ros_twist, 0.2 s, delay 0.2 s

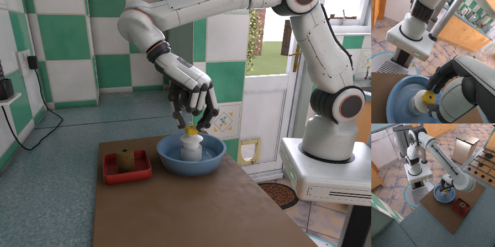R 498 178 134, 0 -1 -100, -99 14 0, 29, tips 10 41 175, 35 90 177, 9 93 177, -15 61 79, -31 59 72. Base. Camera 417 819 375, 14 -92 -36, -99 -15 0

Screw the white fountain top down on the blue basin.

twist: {linear: {x: -0.088, y: -0.036, z: 0.164}, angular: {x: -0.01, y: 0.02, z: -0.49}}
gripper: {position: 0.070}
thumb: {thumb_x: 0.012, thumb_y: -0.030, thumb_z: 0.002}
index: {index_x: -0.002, index_y: 0.034, index_z: 0.002}
middle: {middle_x: 0.000, middle_y: 0.029, middle_z: -0.001}
ring: {ring_x: 0.001, ring_y: -0.007, ring_z: 0.028}
little: {little_x: -0.002, little_y: -0.005, little_z: 0.022}
cmd_vel: {linear: {x: 0.000, y: 0.000}, angular: {z: 0.00}}
